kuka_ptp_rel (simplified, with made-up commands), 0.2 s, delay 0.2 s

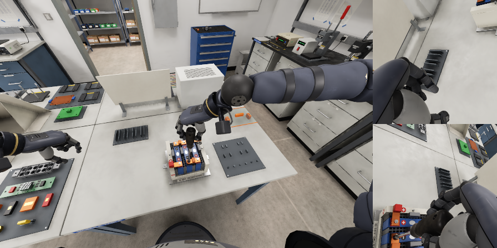R joints 112 42 -108 125 95 -42 11, 406 -33 303, 0 0 -100, 31 95 0, 26, tips 15 26 124, 24 66 125, 6 67 125, -10 40 60, -21 40 54. L joints 110 105 -112 122 97 -56 -21, 389 400 243, 0 0 -100, -82 57 0, 19, tips 15 -23 125, 16 -70 125, 6 -43 74, -10 -40 66, -21 -39 59. Torso joints 864. Base. Camera 128 -5 674, 67 -4 -74, -5 -100 0

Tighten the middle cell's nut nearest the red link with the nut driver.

R: PTP_REL {A1 0.94, A2 -3.20, A3 0.70, A4 3.25, A5 -10.16, A6 -9.50, A7 25.74}
R: GRIP(11.2)
R: SET_little({little_x -0.2, little_y 0.7, little_z -1.0})
L: PTP_REL {A1 0.00, A2 -0.07, A3 0.01, A4 0.04, A5 -0.06, A6 0.00, A7 0.13}
L: GRIP(18.6)
